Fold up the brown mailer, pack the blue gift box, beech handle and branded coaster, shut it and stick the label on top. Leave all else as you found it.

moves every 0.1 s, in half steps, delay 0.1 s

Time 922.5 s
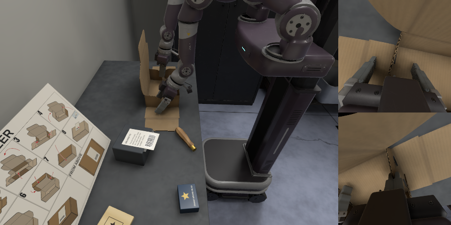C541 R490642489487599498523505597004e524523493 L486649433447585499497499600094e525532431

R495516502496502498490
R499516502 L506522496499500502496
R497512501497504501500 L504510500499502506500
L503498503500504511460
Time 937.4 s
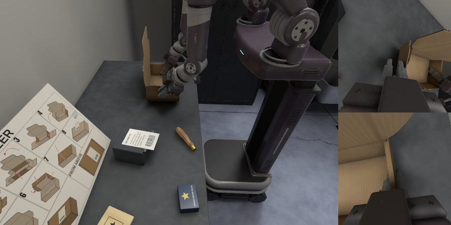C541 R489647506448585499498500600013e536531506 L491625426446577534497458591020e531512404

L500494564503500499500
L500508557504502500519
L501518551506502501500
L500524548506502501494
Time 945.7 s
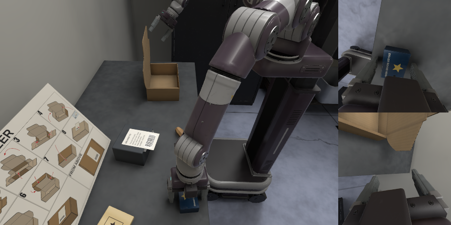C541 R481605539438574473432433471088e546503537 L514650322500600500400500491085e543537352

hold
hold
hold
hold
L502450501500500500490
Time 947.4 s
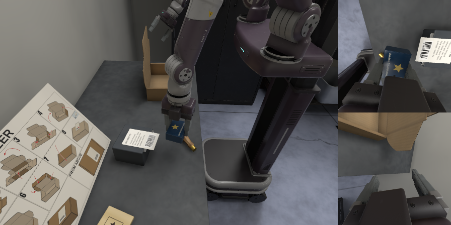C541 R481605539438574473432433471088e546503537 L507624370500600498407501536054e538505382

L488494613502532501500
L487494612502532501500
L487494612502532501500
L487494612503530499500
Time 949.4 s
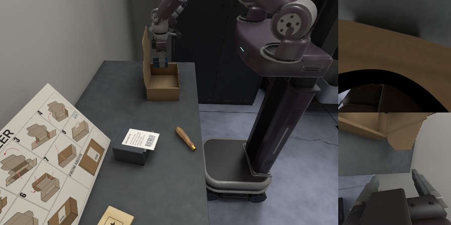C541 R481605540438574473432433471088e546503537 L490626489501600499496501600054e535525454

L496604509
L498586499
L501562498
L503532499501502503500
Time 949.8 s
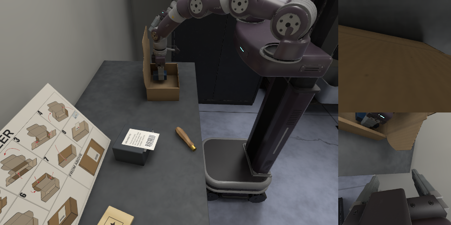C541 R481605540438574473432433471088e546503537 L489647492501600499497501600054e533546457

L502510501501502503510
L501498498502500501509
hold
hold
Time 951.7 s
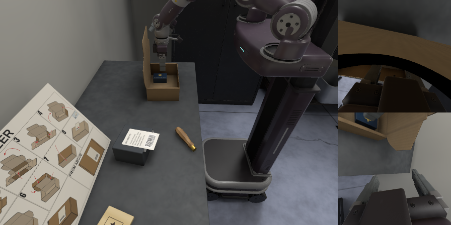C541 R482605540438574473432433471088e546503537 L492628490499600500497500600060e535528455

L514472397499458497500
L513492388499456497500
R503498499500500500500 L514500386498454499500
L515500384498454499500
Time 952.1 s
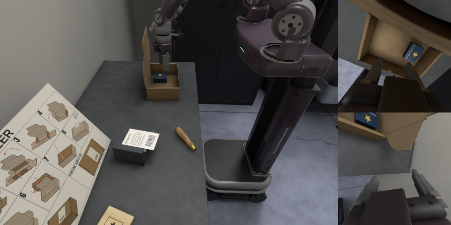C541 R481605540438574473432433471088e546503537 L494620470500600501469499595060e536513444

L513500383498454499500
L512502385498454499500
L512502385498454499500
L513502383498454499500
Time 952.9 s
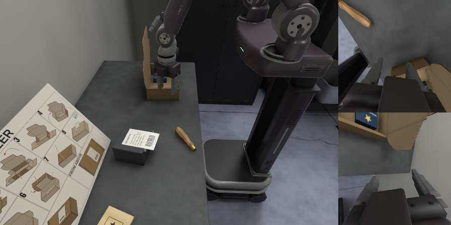C541 R481605540438574473432433471088e546503537 L499622418500600501413500549060e534505412

L538534401498428499500
L546546407497416501500
L552554414497412501500
Re499500497 L552554418498416499500e489536436
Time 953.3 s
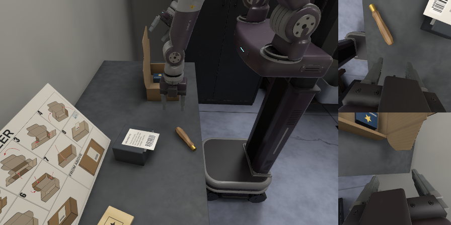C541 R481605540438574473432433471088e546503537 L506629399500600501400500502060e533508402

L544544432498430499500
L533532451497450501500
L518516475497472501500
L508504493
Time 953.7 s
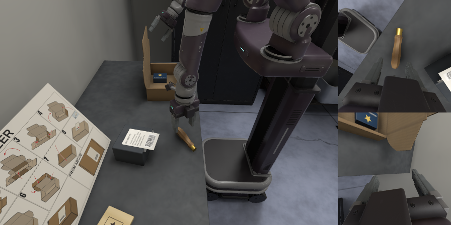C541 R481605540438574473432433471088e546503537 L514639385500600501412501452060e532514390

hold
hold
L500526491500502500500
L496552485
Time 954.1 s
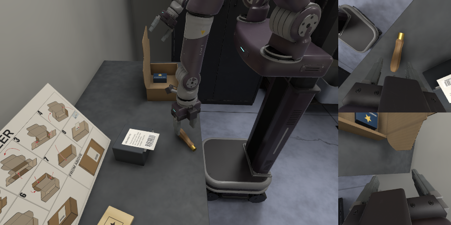C541 R481605540438574473432433471088e546503537 L515640384500600500414500449060e532515389

L498552490500502500500
R501498498 L500538496
L501520498
hold
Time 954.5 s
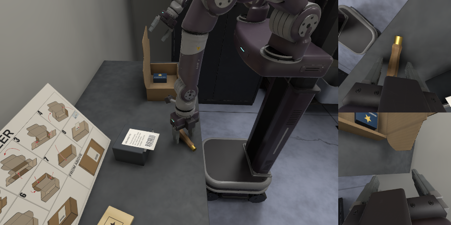C541 R481605540438574473432433471088e546503537 L514650382501600500414501450060e529525386

hold
L502498501500500500460
L502498501500500500460
L502498501500500500460
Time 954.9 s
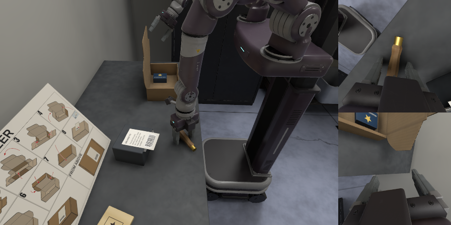C541 R481605540438574473432433471088e546503537 L515651382501600500414501450058e529526386

hold
hold
hold
L501450498
L502404501500500500490
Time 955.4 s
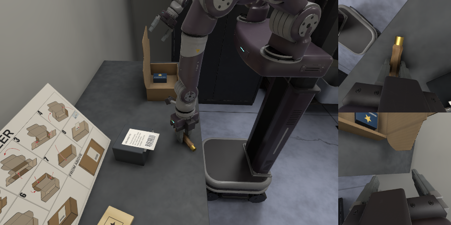C541 R481605540438574473432433471088e546503537 L515651382501600500414501450026e529525387

L502390516500502500500
L499400537500504500500
L494430567501510498500
L488462594501516498500
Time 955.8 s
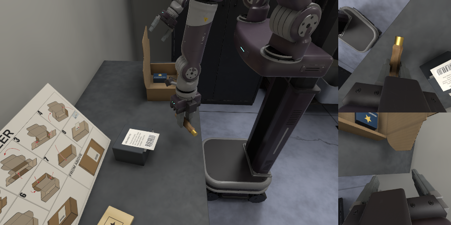C541 R482605540438574473432433471088e546503537 L514628388499600499412499452026e537504395

L486480608501518498500
L489488611503518499500
L489490611502518501500
L489490611502518501500
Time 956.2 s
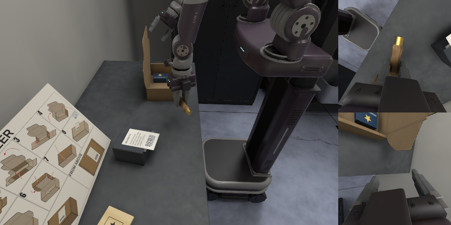C541 R481605540439574473432433471088e546503537 L511624408501600499407500462026e536502408

L488490613503516499500
L488490613504516500500
L488492613504518502500
L487492612502518501500
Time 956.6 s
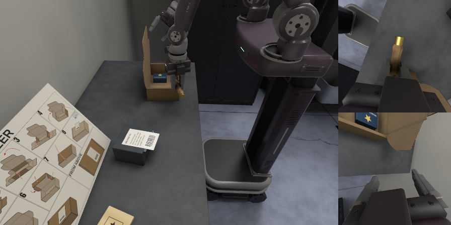C541 R481605540438574473432433471088e546503537 L509623433501600499403500474026e537502425

L489490611503518499500
L488490613503518499500
L487496611502518501500
L487506606502518501500
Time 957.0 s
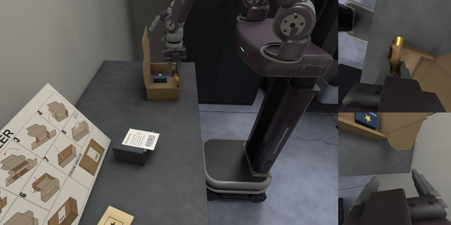C541 R481605540438574473432433471088e546503537 L506621457501600499401501488026e539506439

L491540584504512502500
L492576556504508502500
L495600526
L497604507
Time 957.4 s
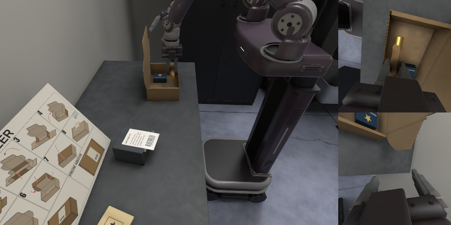C541 R481605540438574473432433471088e546503537 L503630476501600499400501498026e538518450

L498588499
L501562498
L501532498
L501508498500500500510
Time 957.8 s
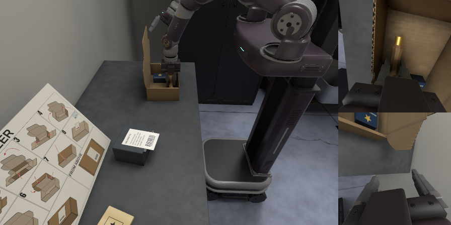C541 R481605540438574473432433471088e546503537 L502649477501600500400501498026e534534453

L501498498500500500508
hold
hold
L503492499
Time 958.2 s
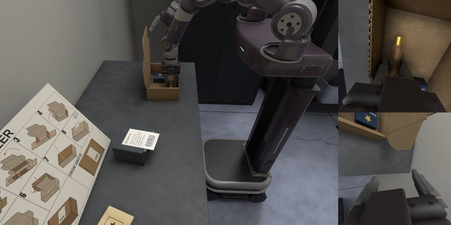C541 R481605540438574473432433471088e546503537 L502650477501600500400501498034e534535453

L503454499
L501412498
L501396498
L503400497
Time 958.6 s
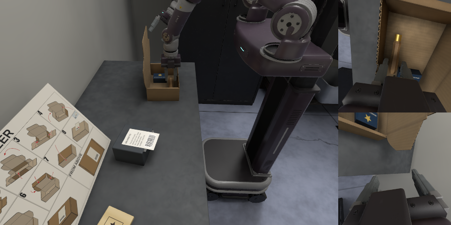C541 R481605540439574473432433471088e546503537 L502638477500600500400500498034e535527452

L503438497
L501478498
L501496498
hold
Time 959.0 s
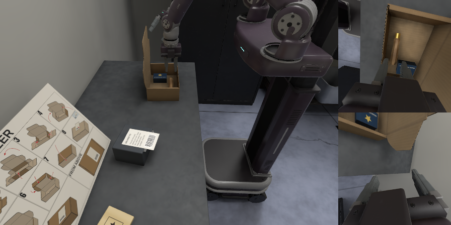C541 R481605540438574473432433471088e546503537 L502627477500600500400500498034e538516450

hold
B500501499
R503496499500498500500 L504498500500498500500 B501503497
R501498498 L504498500 B502505495
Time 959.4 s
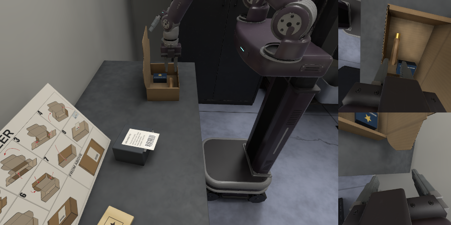C541 R482605540439574473432433471088e546503537 L503627477500600500400500498034e538516450

R499498497500498500500 L504498500500498500500 B503506494
R498498499500496500500 L505498502500496500500 B504508493
R499496502500496500500 L509498504502496501500 B505510491
R500496500500496500500 L509498504502496501500 B505512489
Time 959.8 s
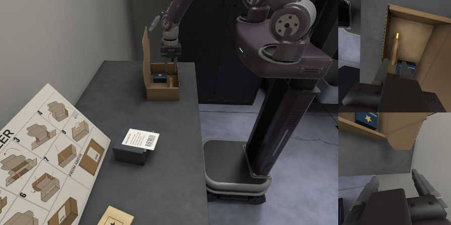C541 R481606540439574473432433471088e546504536 L502627477500600499400500498034e537516449

R500498500502496501500 L509498504500496500500 B505512488
R500498500502494501500 L512500503500494500500 B506513487
R499498502500494500500 L511500505500494500500 B506514487
R497498501500494500500 L510498507500494500500 B506514487
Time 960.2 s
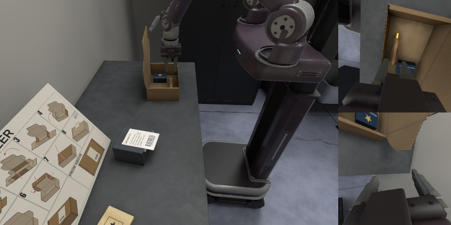C541 R481605540439574473432433470088e546504534 L502627477500600500400500498034e535516447

R497496501499494502500 L511498505500494500500 B506514486
R499498502 L511498505500496500500 B506514486
R502498501500496500500 L511498505500496500500 B506514487
R500498500500494500500 L509498504500494500500 B506513488
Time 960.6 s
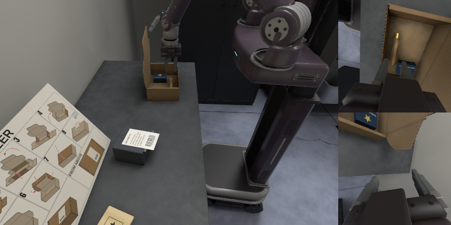C541 R481605540438574473432433471088e546505531 L502627477500600500400500498034e533516445

R497498501500496500500 L509498504 B505512489
R497498501500496500500 L507498503500496500500 B505511490
R503498499500496500500 L507498503 B504509491
R501496498 L505500502500498500500 B503508493
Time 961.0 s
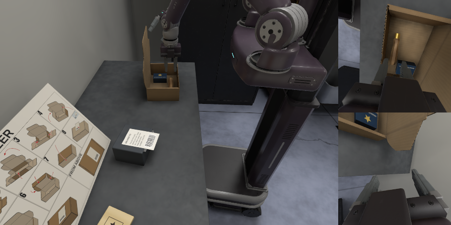C541 R481605540439574472432433471088e545506530 L502627477500600499400500498034e532516444

R500496500500498500500 L506498501500498500500 B503506494
L504498500502498501500 B502504496
hold
hold
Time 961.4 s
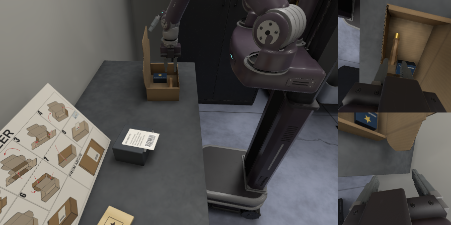C541 R481605540439574473432433471088e545506529 L502627477500600500400500498034e531516443

L503490497
L501452494
L499414482500500500540
L499424445500504500540
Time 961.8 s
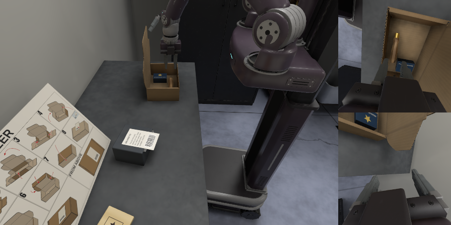C541 R481605540439574472432433471088e545506528 L502620476500600500400500498036e531512442

L497456409500510500540
L497482391500512500520
L496496386498510499500
L497502385498510499500
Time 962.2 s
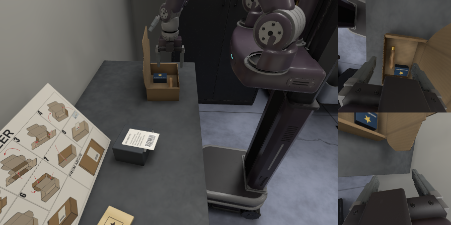C541 R481605540439574472432433471088e545507528 L501612457499600501400499505094e533499430

L497502385500510500500
L498502383500512500500
L497504385497512501500
L495504386497510501500
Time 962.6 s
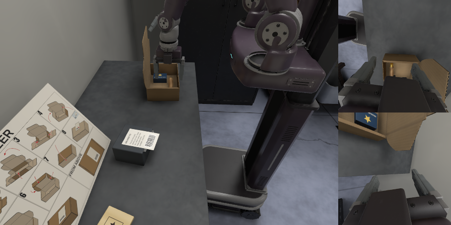C541 R481605540439574472432433471088e545507529 L500613432500600502401499513094e530495417

L493506385497510501500
L488510385497510501500
L481514386497508501500
L471518390497506503500
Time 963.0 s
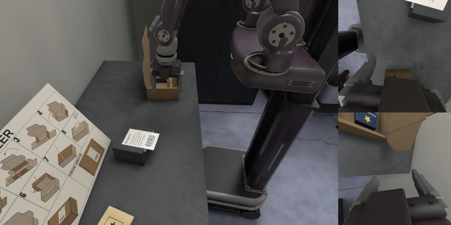C541 R481605540439574472432433471088e545507529 L497615408499600501402499520094e527494403

L465522392497504503500
L465524392495504502500
L466524390495506502500
L465524392495506502500
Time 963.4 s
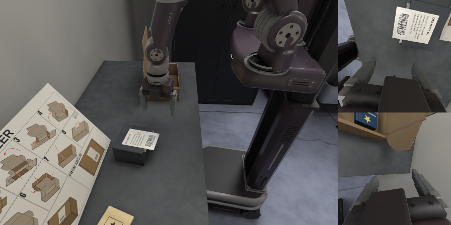C541 R481605540439574473432433471088e545507529 L490620385498600500403498524094e521498388

L465524392494504504500
L465524392494504504500
L465522392495506502500
L465522392495506502500
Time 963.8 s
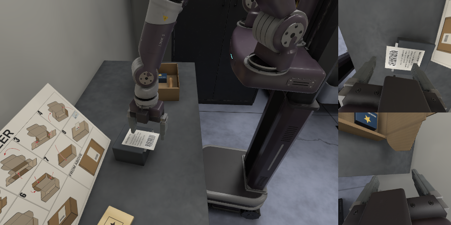C541 R481605539439574473432433471088e545507529 L481626359497600497404498529094e515508371

L465524392495504502500
L465524394495504502500
L465524394495506502500
L465524392493506501500
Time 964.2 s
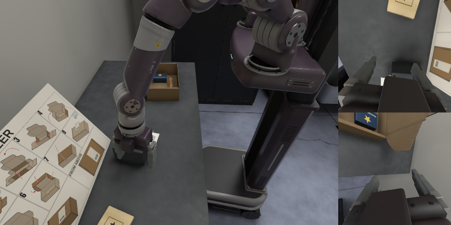C541 R481605539439574473432433471088e545507529 L474631339496600495405498532094e513516361

L465524392
L465522392496504500500
L466522397496506500500
L473518415495504502500
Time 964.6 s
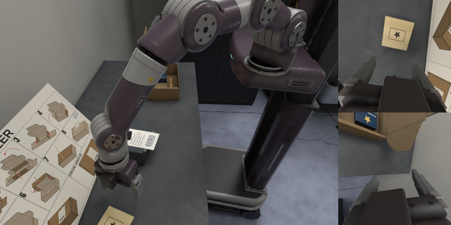C541 R481605539439574473432433471088e545507529 L466636316497600493406500535094e512531349

L481512439495502502500
L491506467
hold
L501498498
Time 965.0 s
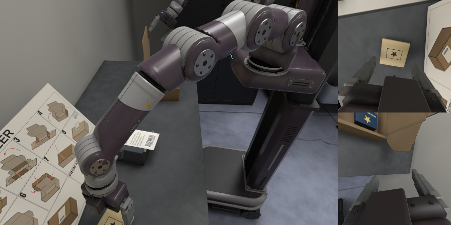C541 R481605539439574473432433471088e545507529 L462639305497600491407500537094e512544344

hold
L501502498
L503528493
L503552488
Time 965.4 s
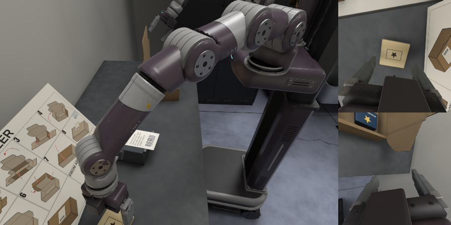C541 R481605539439574473432433471088e545507529 L462640305496599491407500537094e512544344

L504554491
L503542497
L502522501
hold
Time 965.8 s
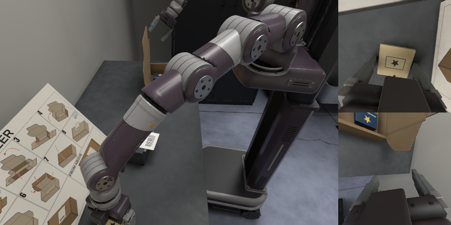C541 R481605539439574473432433471088e545507529 L463651303497600491407500537094e513557343

hold
L502498501500498500484
L502498501
hold
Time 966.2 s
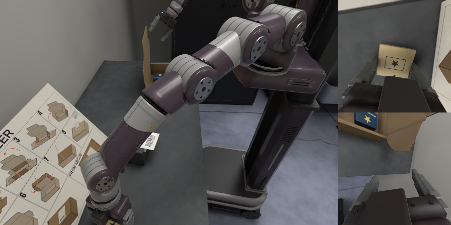C541 R481605539439574473432433471088e545507529 L462651303496600491407500536084e513558343

hold
L504498502500500500492
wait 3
L502498501
L502472501
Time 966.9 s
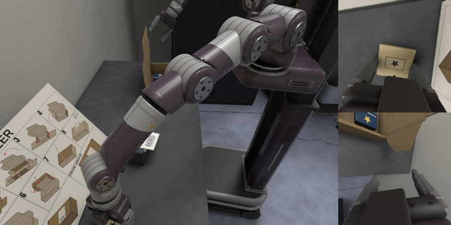C541 R481605539439574473432433471088e545507529 L463651303496600491407500536084e513558343

L502426501
L505394509500502500500
L511388525500504500500
L519410550501508498500
